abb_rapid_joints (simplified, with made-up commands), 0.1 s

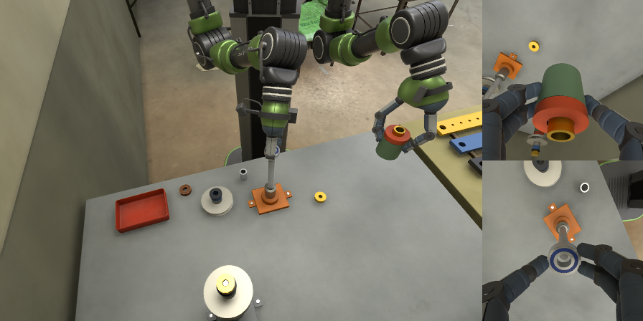R joints -42 17 104 -27 -90 -144, 497 81 243, -1 -2 -100, -100 4 1, 30, tips 0 -24 144, 12 24 146, -12 23 146. L joints 23 -3 133 -6 -86 -141, 473 352 281, 32 -21 -93, 56 83 0, 40, tips 0 29 145, 12 -29 146, -12 -28 146. Torso joints 779. Base. Camera 951 104 776, -61 -14 -78, -15 99 -6
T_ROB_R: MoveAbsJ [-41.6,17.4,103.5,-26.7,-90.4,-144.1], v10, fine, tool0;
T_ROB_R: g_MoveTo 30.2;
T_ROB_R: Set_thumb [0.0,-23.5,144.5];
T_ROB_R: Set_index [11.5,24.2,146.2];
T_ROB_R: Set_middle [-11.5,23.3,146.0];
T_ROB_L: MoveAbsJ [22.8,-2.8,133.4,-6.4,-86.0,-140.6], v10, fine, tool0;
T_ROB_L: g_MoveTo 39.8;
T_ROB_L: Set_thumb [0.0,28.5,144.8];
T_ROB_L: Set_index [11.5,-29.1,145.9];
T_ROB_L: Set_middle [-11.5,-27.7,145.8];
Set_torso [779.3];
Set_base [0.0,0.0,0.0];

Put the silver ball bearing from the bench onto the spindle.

T_ROB_R: MoveAbsJ [-41.6,16.3,102.0,-26.7,-88.1,-142.9], v80, fine, tool0;
T_ROB_R: g_MoveTo 15.2;
T_ROB_R: Set_thumb [0.0,-12.7,141.1];
T_ROB_R: Set_index [11.5,15.1,143.6];
T_ROB_R: Set_middle [-11.5,14.5,143.5];
T_ROB_L: MoveAbsJ [22.8,-2.7,133.6,-6.4,-86.2,-140.7], v20, fine, tool0;
T_ROB_L: g_MoveTo 25.0;
T_ROB_L: Set_thumb [0.0,-5.4,130.9];
T_ROB_L: Set_index [11.5,1.2,134.3];
T_ROB_L: Set_middle [-11.5,0.4,134.8];
Set_base [-0.1,0.0,0.0];
